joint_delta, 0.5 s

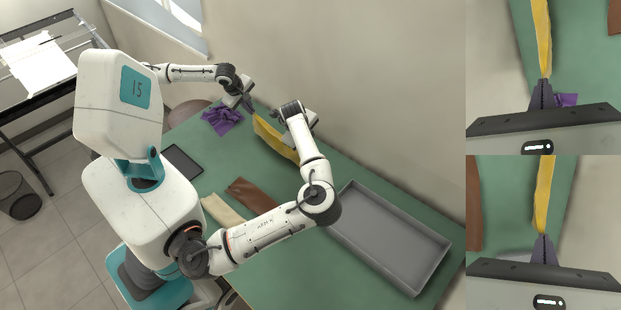R joints 116 29 -105 87 -89 75 -33, 602 -138 206, 43 1 -90, 90 1 43, 2. L joints 110 32 -97 89 86 -81 -32, 599 150 206, 43 0 -90, -90 0 -43, 2. Torso joints 274. Base. Camera -42 -533 1025, 40 52 -76, 74 -67 -7

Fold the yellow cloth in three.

R499522484566532513533501 L482528502567525480536501 B500500500
